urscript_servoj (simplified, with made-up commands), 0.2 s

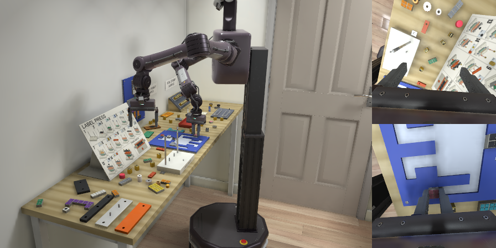R joints 63 13 -116 108 -67 -35 114, 224 -18 32, 0 0 -100, 94 -34 0, 19. L joints 117 60 -133 97 -69 10 34, 474 375 231, 0 0 -100, 100 0 0, 110. Torso joints 899. Base. Camera 224 1854 766, 3 -94 -34, -100 -3 1
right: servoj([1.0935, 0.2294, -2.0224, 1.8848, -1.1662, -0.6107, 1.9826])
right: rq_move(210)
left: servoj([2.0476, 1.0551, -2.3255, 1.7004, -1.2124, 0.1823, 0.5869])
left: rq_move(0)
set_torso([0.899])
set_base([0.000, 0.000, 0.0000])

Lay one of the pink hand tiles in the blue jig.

right: servoj([1.0875, 0.2287, -2.0268, 1.8736, -1.1553, -0.6135, 1.9707])
right: rq_move(228)
